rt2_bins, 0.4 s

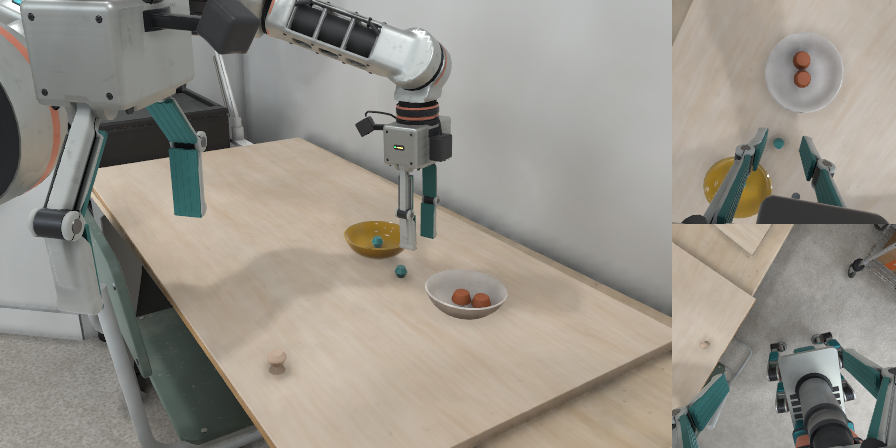R 412 78 316, 0 0 -100, 0 -100 0, 144. L 565 625 110, 7 -2 -100, -45 -89 -1, 46. Camera 638 -290 521, -20 89 -40, 97 22 1

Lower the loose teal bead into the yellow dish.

0 128 128 128 128 128 128 0 119 134 111 131 132 123 173
